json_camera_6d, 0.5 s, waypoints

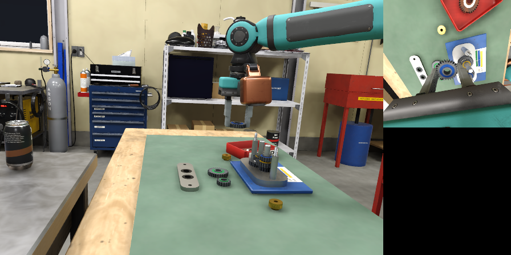R 125 -14 811, -6 98 21, 99 3 12, 45. Camera 1098, 5 -98 -21
{"arm": {"position": [0.125, -0.014, 0.811], "rotation": [-0.113, -0.214, 0.970, 0.992, 0.034, 0.123], "gripper": 0.045}}

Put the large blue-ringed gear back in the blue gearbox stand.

{"arm": {"position": [0.190, 0.014, 0.786], "rotation": [-0.113, -0.212, 0.971, 0.992, 0.033, 0.122], "gripper": 0.035}}
